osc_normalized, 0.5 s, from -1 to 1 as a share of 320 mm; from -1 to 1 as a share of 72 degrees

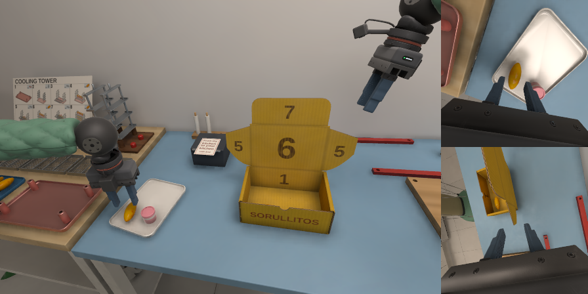R 877 -296 1072, -15 30 -94, 99 7 -13, 40. L 644 284 861, 0 0 -100, 33 -95 0, 41. Camera 304 -144 1310, 78 30 -55, 30 -95 -9

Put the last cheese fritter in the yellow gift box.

[0.002, 0.002, -0.001, 0.000, 0.000, 0.000, 0.27, 0.000, 0.002, -0.088, 0.000, 0.000, 0.000, 0.20]
